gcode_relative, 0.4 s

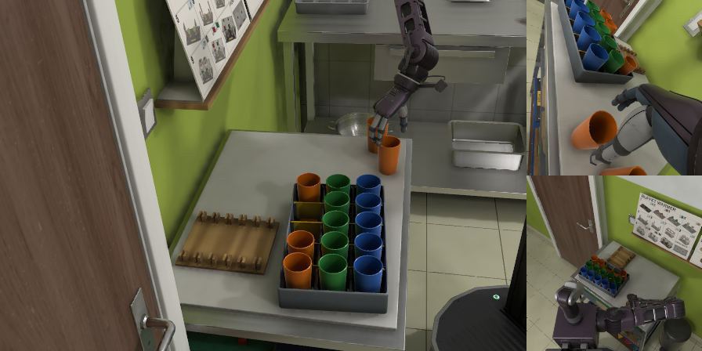R 340 -248 119, 0 0 -100, 99 13 0, 73, tips 13 -4 105, 20 82 105, 5 82 105, -8 33 56, -18 33 50. Base. Camera 1116 811 934, -31 -76 -58, -90 42 -7

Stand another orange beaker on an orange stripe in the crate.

G91 G1 X0.8 Y0.6 Z-13.9 A0.4 B-0.4 C0.0 S68.9
M100 (thumb) -0.1 3.9 0.3
M100 (index) -1.0 -4.4 0.1
M100 (middle) 0.1 -4.5 0.0
